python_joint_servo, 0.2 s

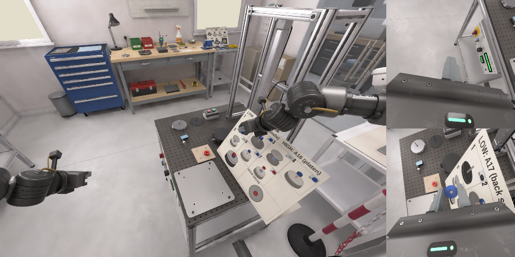R joints 101 60 -104 120 -58 -28 -43, 581 -345 1043, 64 8 -76, 12 -99 0, 30. L joints 35 53 -31 118 -69 -42 -75, 557 329 942, 65 -16 -74, -24 -97 0, 0. Torso joints 773. Base. Camera 133 -18 1478, 74 -16 -65, -21 -98 0
right.servo_j([1.771, 1.044, -1.810, 2.098, -1.006, -0.497, -0.748])
right.gripper.move(0.030)
left.servo_j([0.608, 0.925, -0.549, 2.067, -1.205, -0.737, -1.303])
left.gripper.move(0.000)
torso.move(0.773)
base.move(0.000, 0.000, 0.000)

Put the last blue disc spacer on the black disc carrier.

right.servo_j([1.903, 1.215, -1.788, 2.113, -1.044, -0.289, -0.930])
right.gripper.move(0.018)
left.servo_j([0.606, 0.924, -0.549, 2.066, -1.202, -0.740, -1.306])
torso.move(0.774)
